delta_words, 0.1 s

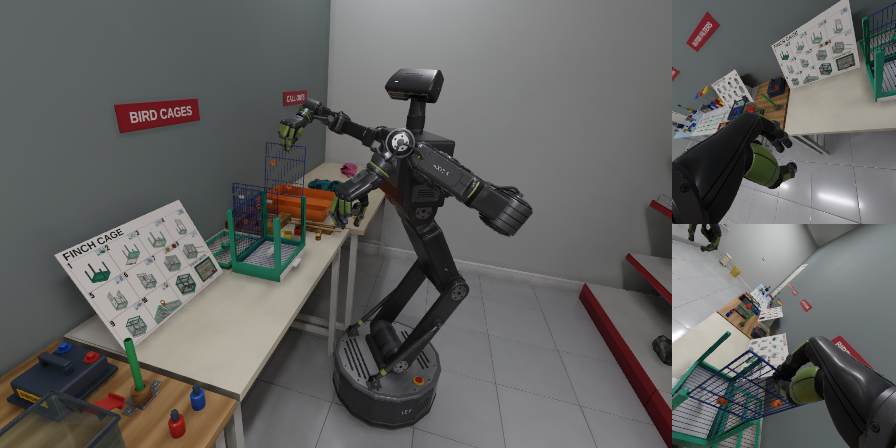R -175 268 1295, -33 89 -30, -33 -41 -85, 0, tips 15 40 124, 23 50 125, 6 51 124, -10 42 58, -22 41 52. L 49 336 768, 1 100 0, 97 -1 24, 23, tips 15 -28 124, 23 -65 126, 6 -66 125, -10 -40 66, -21 -38 59. Base. Camera 691, 2 41 91, 100 -5 0

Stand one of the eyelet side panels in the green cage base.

R left 1 down 1 near 3 tipaway 1 open 1t500506498i500498499m500497498r500499500l501499500 L right 0t500500500m500499500r500500500l500500500 B500500500
